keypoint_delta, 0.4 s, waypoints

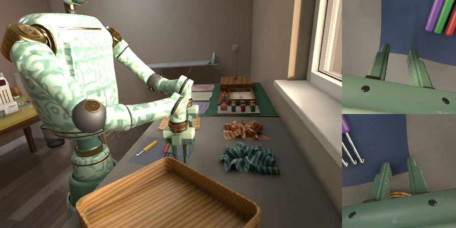R 1 431 729, 0 100 -1, 96 -1 -28, 26. L 38 404 915, 0 100 0, -96 0 28, 29. Base. Camera 454, -3 33 95, 100 8 0

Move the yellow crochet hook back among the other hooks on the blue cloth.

R500500500500500499500500500 L421490480501499506497500495 B500500500
